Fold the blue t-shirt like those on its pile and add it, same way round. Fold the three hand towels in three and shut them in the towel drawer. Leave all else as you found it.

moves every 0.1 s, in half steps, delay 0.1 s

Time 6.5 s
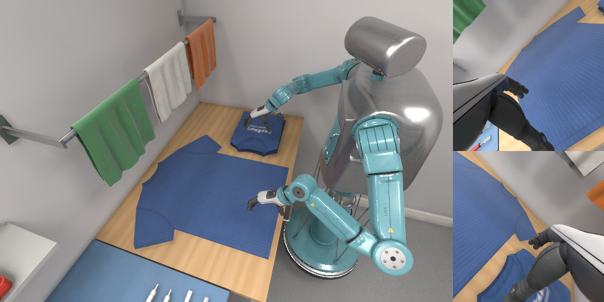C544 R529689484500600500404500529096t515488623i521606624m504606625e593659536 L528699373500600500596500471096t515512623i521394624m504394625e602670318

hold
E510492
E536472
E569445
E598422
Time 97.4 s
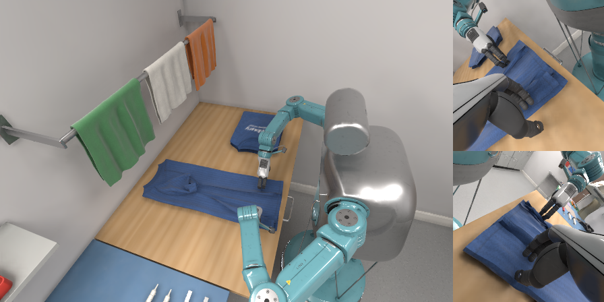C544 R533732431499600497467497406029t515525624i521569625m504569625e582678512 L518731373496599487474487404035t515478625i521428625m504428625e518671287

R512504498 L510502497i501500500
R513504496 L511502496m501500500
R515504495 L513502496
R518502496t502499501 L515502495i500499501
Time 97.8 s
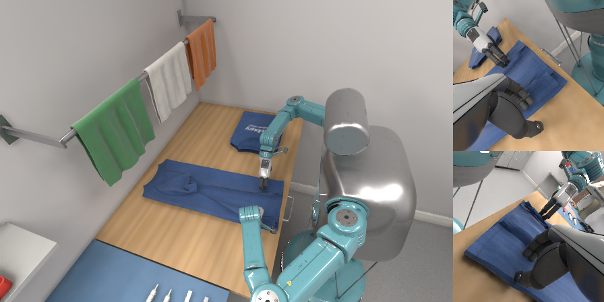C544 R535732430499600497467497405031t514524624i521569625m504569625e583678513 L519731373496599487474487404035t515478625i521429625m504429625e519671286

R520502496 L518502496
R520504496m501500500 L517502494m500499500
R519504494 L517502494
R521504493 L517502494e501494497
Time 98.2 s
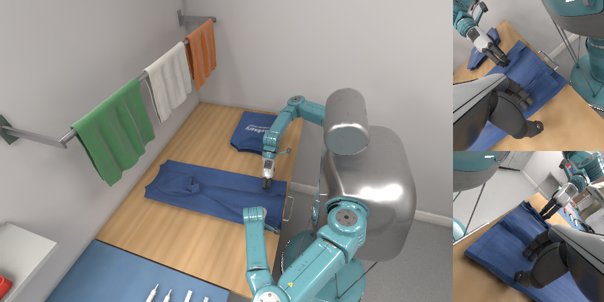C544 R538732429499600497467497406030t514524625i521569625m504569625e584678514 L523731372496599487474487404035t515478625i521429626m505429625e520671285

R522504495t502500500 L517502494m499499500
R522504495 L519502494i500499500
R521504493m499500499 L519502494
R521504493 L518502496i501499499
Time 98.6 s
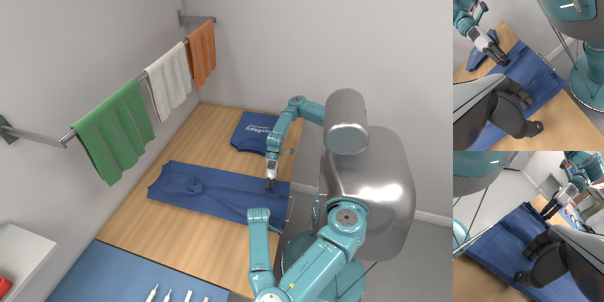C544 R542732428499600497467497405030t515524625i521569625m505569625e585679514 L526731371496599487474487404035t515478625i521429626m504428625e520670283

R520504496t503500500m499500500 L515502495
R518504496 L515502495
R518502496 L513502496i500499500
R517502494 L511502496
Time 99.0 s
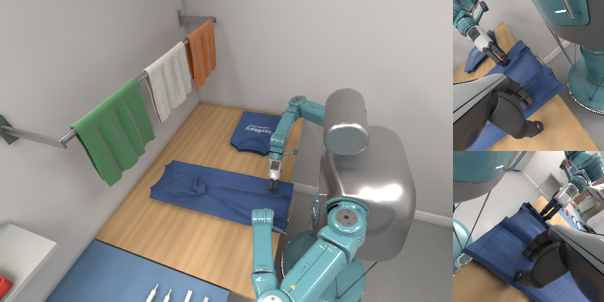C544 R546732427499600497467497405029t515525624i521569625m504569625e587679514 L530731370496599487474487404036t515478625i522428625m504428625e521671282

R513504496 L511502496
R510504497 L510502497i500499501
R508502499 Lm501500501
Rt501499499m501500500
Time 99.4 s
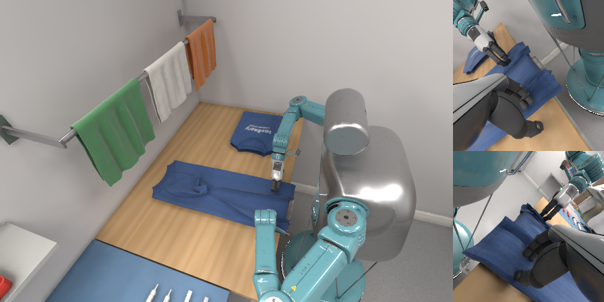C544 R548732426499600497468497405029t516525625i521569625m504569625e587680515 L532731369496599487474487404036t515478625i521428625m504428625e522671282

R502504499 Lm501500500
Li500499500
Ri501500501 Lm500499500
Rt500499501
hold
Rm500500501
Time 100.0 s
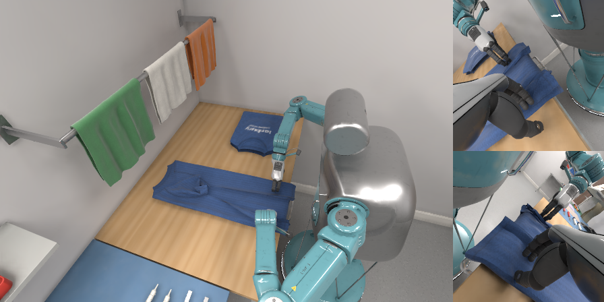C544 R548732426499600497467497405030t516524624i522569626m505569625e587680515 L532731369497599487474487404036t515478625i521428625m504428625e522671282

hold
Rt500498501i500501500m499502501 Lt500501500i500498500m500498500
R500496500t500492500i500508499m499508500 L498496501t500504500i500494500m500494500
R498486501t500490500i499510499m499510500 L498488501i500493500m500493500
R494478502t500490500m500509499e494482502 L494480502m500494500
R490474503t500497500i500502500m500502500 L490474503i500499500m500499500
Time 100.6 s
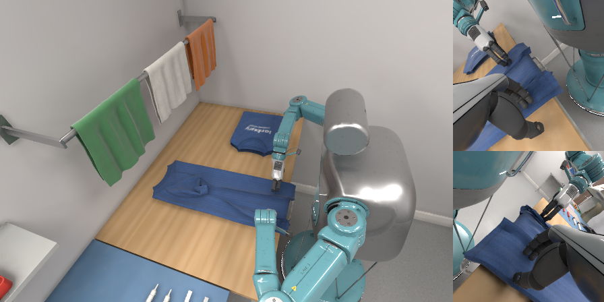C544 R548731426499600497467497405042t516518624i521575625m504575626e587679515 L531730369497599487474486404043t515481625i521423625m504424625e522670282

R487474504t500501500i500499500m501499500 L485474505i500502500m500502500
R483472506t500503500i500498500m500498500 L483474506
R479470507501504502500 L479472507501496504500
R474470511502508506500m500499500 L473470509504492507500
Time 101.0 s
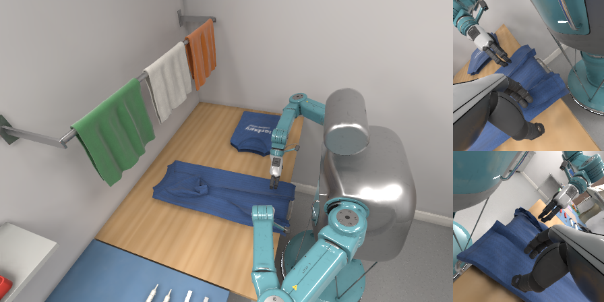C544 R545725427499600497467497406046t516516624i521577625m504577625e586675515 L529725370497599487474486404044t515482625i521423625m504423625e521668282

R465470516505512509500 L464468512507490508500
R457466523506514511500 L453468517509488510500
R446466528504514511500 L442466521510486511500
R435464534504514511500 L433464526510486511500
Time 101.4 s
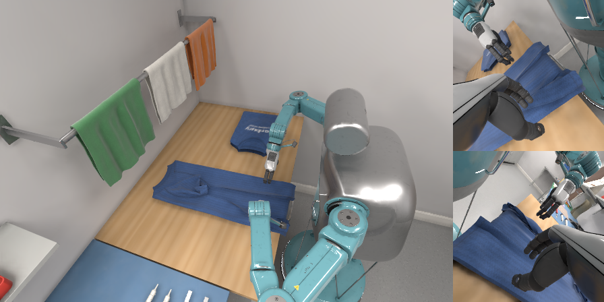C544 R538718431493600500460498408044t516517625i521576625m504577625e585672515 L521718373492599491482490402044t515482625i521424625m504424625e521666282

R428466538506514511500 L424464531510486511500e485486513
R421466541506516513500 L418468533510486511500e482486521
R417472542504516513500 L413470535511484513500e480492523
R412476541504516513500 L411476536513484513500e481498525
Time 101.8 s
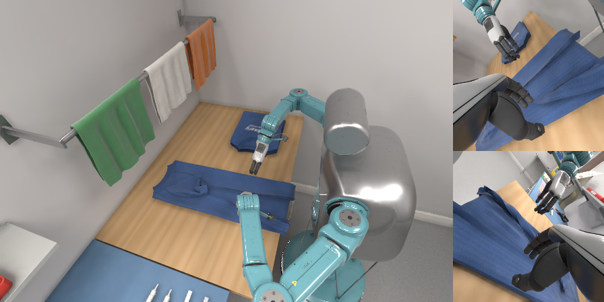C544 R520709440484599506449497414044t516517625i521576625m504576625e582668515 L502709380483598498494497400044t515482625i521424625m504424625e516663287

R411482537506516513500 L411482537511486513500
R413490530506516513500e470490485 L413490537509486514500
R416496527508516512500 L417496536507484515500
R418500525508516512500 L421500534502484514500
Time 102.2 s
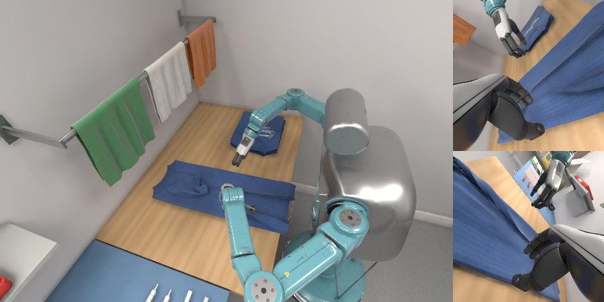C544 R501706448477597512440495420044t516517625i521576625m504576625e576666511 L483706389474596502506504400044t515482625i521424625m504424625e511663295

R419502522508516512500 L421502536499484515500
R418504520510516511500 L421504536499486515500
R420504520509514510500 L423504536498486513500
R421506517509514510500 L425504535498486513500e480498555
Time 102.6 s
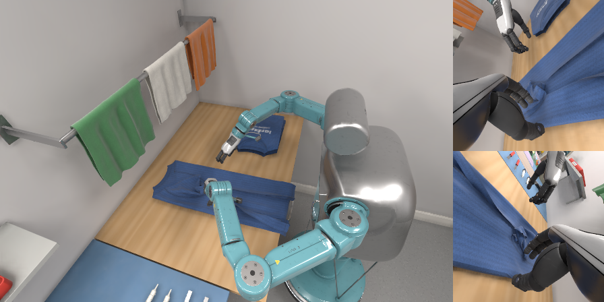C544 R485706453472594520432495427044t516517625i521576625m504576625e569666507 L467706395466594499515505401044t515482625i521424625m504424625e507664303

R423508517508514510500 L428506536498486513500e483498556
R425508516508514510500 L430508536498486513500e485502557
R427510515508512510500 L433512532498488513500
R428510513508512510500 L435512532500488513500
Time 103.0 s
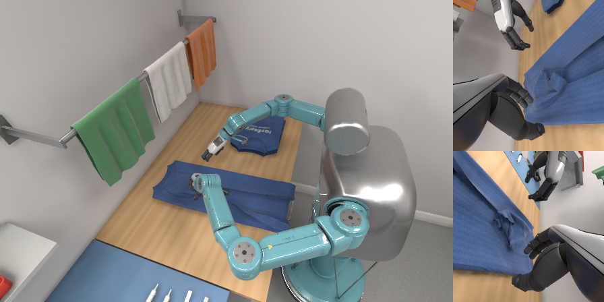C544 R468707457469591529425495434044t516517625i521576625m504576625e561667499 L451707403458591494525505403044t515482625i521424625m504424625e503664316

R432512512507512508500 L438512531499488511500
R435512508507510508500 L442512529499490511500
R442514509507508508500 L446512528499490509500
R446514507506508506500e469500451 L451514524499492509500
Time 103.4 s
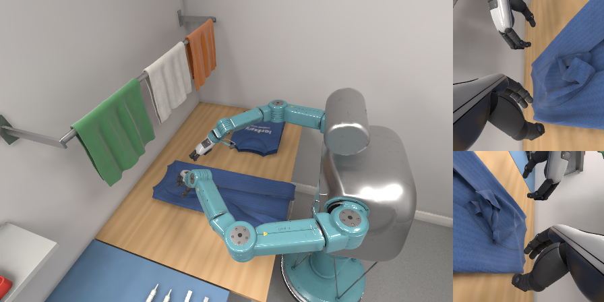C544 R452709461466587537420494441044t516517625i521576625m504576625e551669487 L436709410451587489534506406044t515482625i521424625m504424625e502667332

R449514506506508506500e471498450 L455514523499492509500
R454512502504508507500 L460514519499492509500
R469510502 L473510515
R487504500503502501500
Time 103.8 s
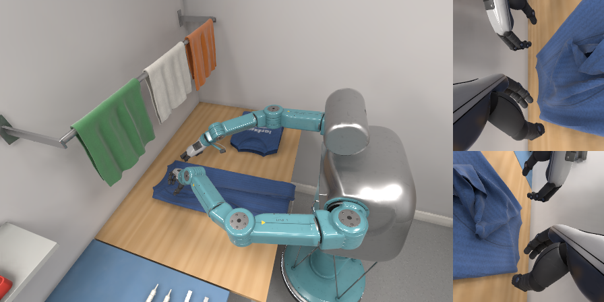C544 R441712462465584541416492446044t516517625i521576625m504576625e546669477 L426712414448584485539508408044t515482625i521424625m504424625e502668342

hold
hold
hold
B506500499
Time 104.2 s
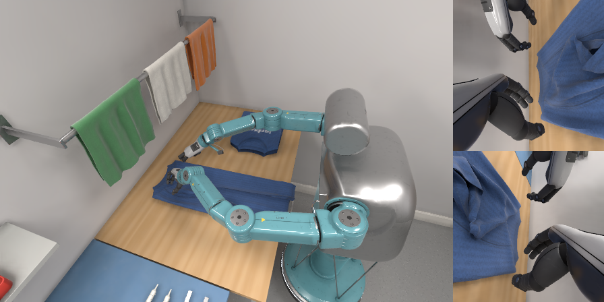C544 R440712462465584542416493446044t516517625i521576625m504576625e545669476 L426712415447584485539508408044t515482625i521424625m504424625e502668342

B520500498
B533500497
B537500497
B529500498
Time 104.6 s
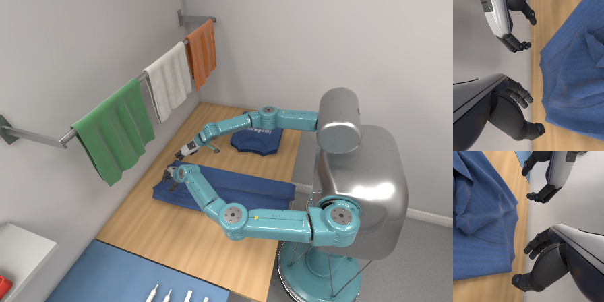C544 R434712465465584543416492446044t516517625i521576625m504576625e539669479 L419712418447584485538508408044t515482625i521424625m504424625e495668345

B513500499
hold
hold
hold
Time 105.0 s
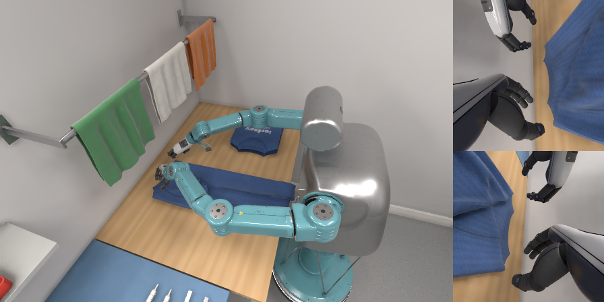C544 R427712469466584543416493447044t516517625i521576625m504576625e532668482 L412712422447584485538508408044t515482625i521424625m504424625e487668348

R498504501
hold
hold
hold
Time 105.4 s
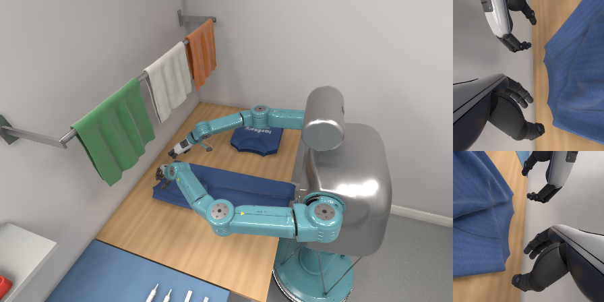C544 R427712469466584543416493447044t516517625i521576625m504576625e532669482 L412712422447584485538508408044t515482625i521424625m504424625e487668348

hold
R500506500e499520498 L500506500e498522501
R499522498e497558499 L501522502e501564502
R497540499499500498500e496588499 L499540503499500498500e499594504
